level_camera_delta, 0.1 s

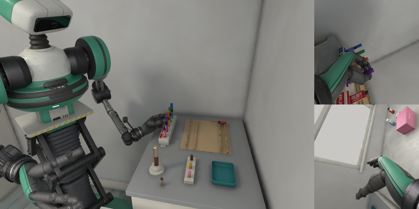R -185 308 327, 97 -17 15, 20 31 -93, 96, tips 15 -12 123, 21 106 124, 4 106 125, -13 107 122, -28 104 102. L 24 509 922, 92 -31 -24, -24 4 -97, 12, tips 15 -32 125, 24 -59 125, 6 -59 125, -10 -43 56, -22 -42 51. Base. Camera 610, -2 42 91, 100 4 0

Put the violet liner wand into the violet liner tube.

L500500500500499500502t500500500i500499500m500499500r499501500l501501500 B500500500
